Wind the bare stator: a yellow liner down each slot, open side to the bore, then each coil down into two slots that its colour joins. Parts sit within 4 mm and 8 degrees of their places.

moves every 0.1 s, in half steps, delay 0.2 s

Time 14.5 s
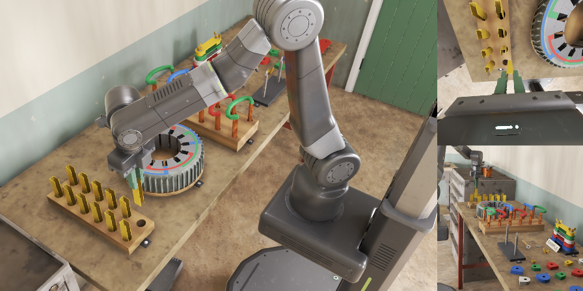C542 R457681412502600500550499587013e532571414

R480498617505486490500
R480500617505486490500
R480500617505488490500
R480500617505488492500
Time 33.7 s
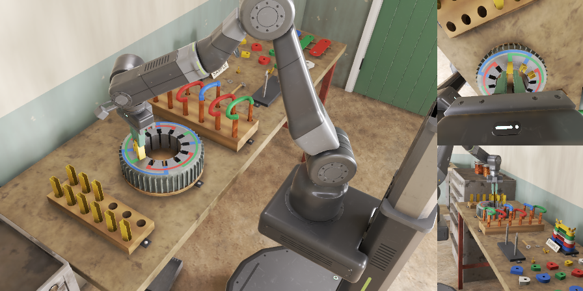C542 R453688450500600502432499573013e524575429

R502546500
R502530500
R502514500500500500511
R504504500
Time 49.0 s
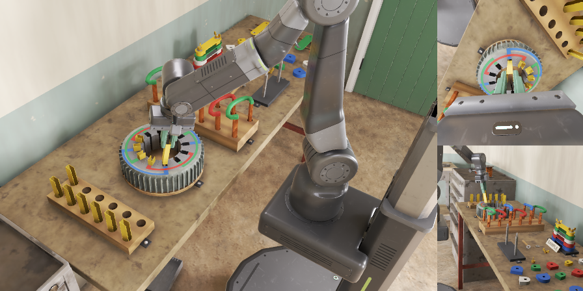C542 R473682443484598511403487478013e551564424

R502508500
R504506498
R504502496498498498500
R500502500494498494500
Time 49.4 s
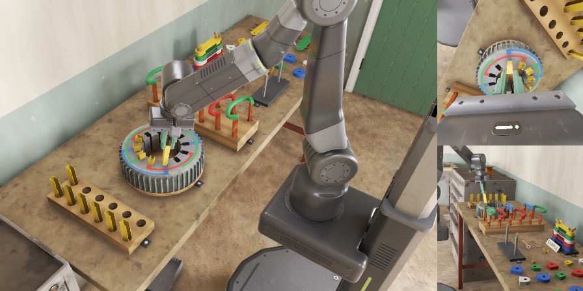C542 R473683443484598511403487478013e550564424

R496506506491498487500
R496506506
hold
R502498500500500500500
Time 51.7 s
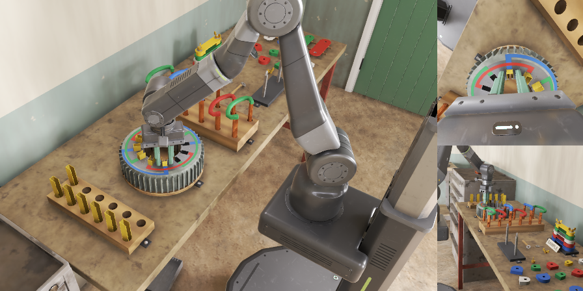C542 R470700445500600499403500478024e530572427

R490456499500514500500
R468470496500534500500
R446488492500556500500
R423500489500580500500
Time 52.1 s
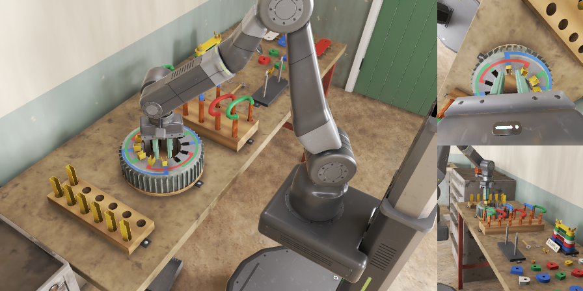C542 R468692445500600499401499486024e533571427

R411500486500596500500
R405500485500604500500
R403498485500606500500
R403498485500606500500
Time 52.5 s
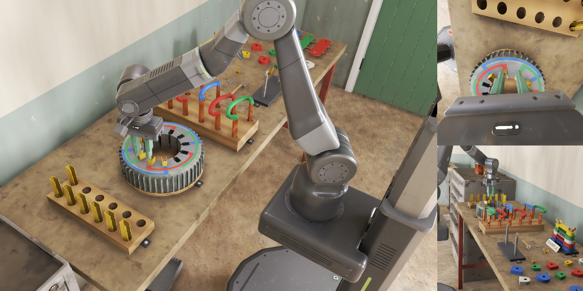C542 R451691442500600499411500546024e521577425

R403498485500606500500
R403500485500606502500
R405500485500604502500
R411498486500600500500
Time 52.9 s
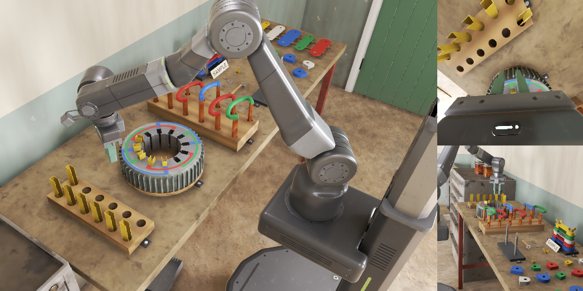C542 R429691439500600500470500595024e506588424

R417498486500592500500
R437508490500570502500
R460518493500548502500
R482532499500526502500
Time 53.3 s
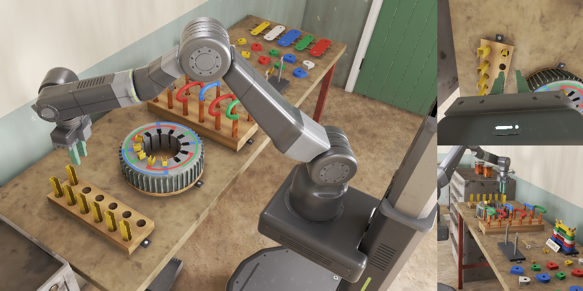C542 R410692435501600500539500592024e494601422

R494542500500508502494
R502538502
R504526500
hold
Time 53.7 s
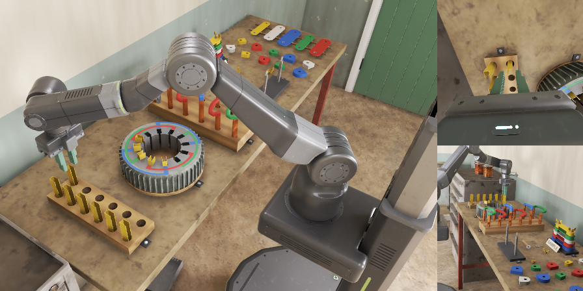C542 R405700435500600500554500584024e490606422

R502500500
hold
hold
hold
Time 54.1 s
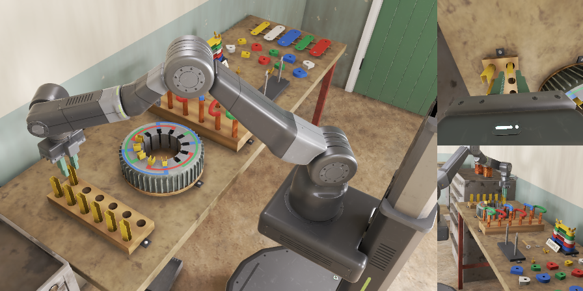C542 R406702435500600500553500585018e490606422

hold
R502498500500500500497
hold
R502498500500500500497
hold
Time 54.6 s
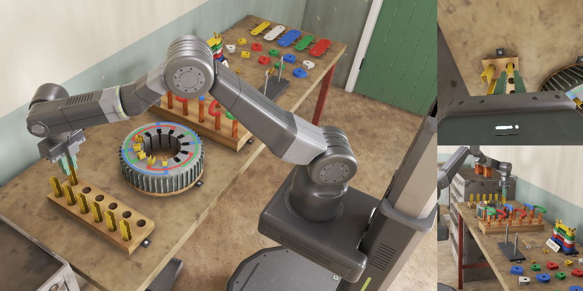C542 R406702435500600500553500585015e490606422

R504498502500500500497
hold
R502490500
R502478500
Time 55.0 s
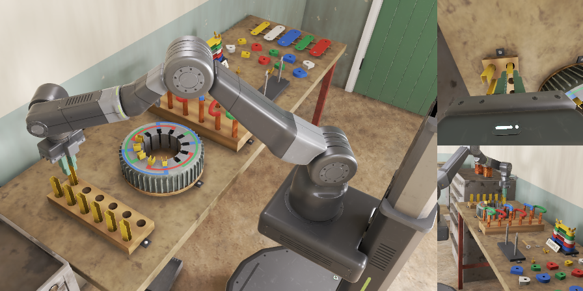C542 R406702435500600500553500585013e490606422

R504454500
R506426500500498500500
R518410503500484500500
R536408506500466498500
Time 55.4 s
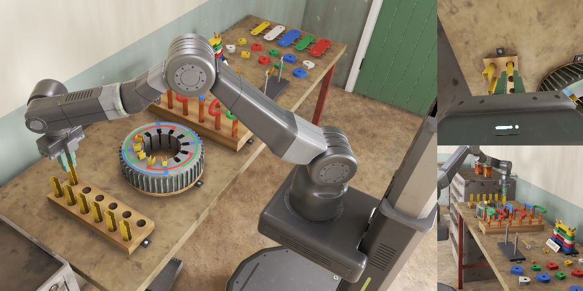C542 R406695435500600500553500585013e492603422

R557424512500442496500
R579450515502420494500
R593472518504406494500
R597488519506400494500
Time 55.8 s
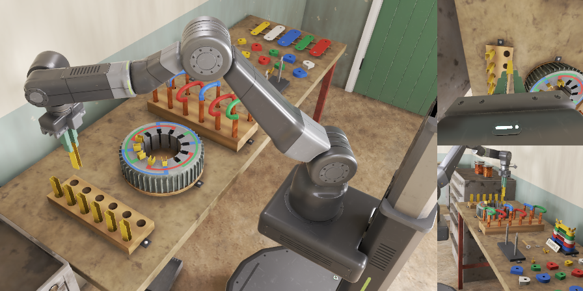C542 R415678437502600501523499597013e503591423

R597496521506396496500
R597498521506396496500
R599498519508396499500
R597498519508396501500
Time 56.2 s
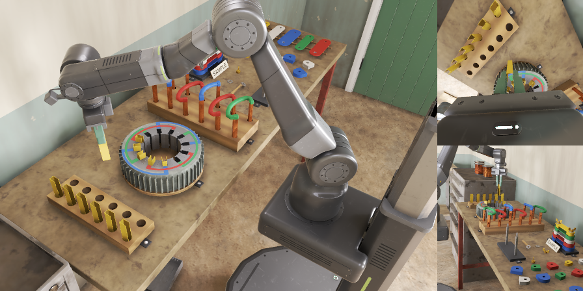C542 R435676441502600507450495587013e520578423

R597498519506396500500
R595498519506396500500
R595498517506396502500
R595498517506396504500
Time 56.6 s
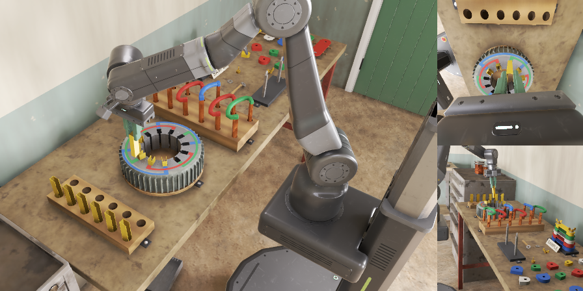C542 R456676445494599510404491527013e539568424

R589498514504404506500
R577500511504416506500
R558508508502436504500
R536520504502458502500
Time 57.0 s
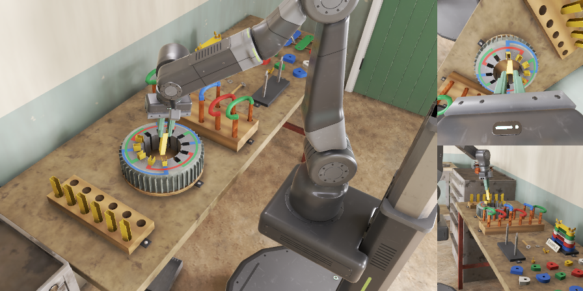C542 R475676448483598505411487455013e558563426

R518526503500478500500
R506524502
R502516500
R500508500
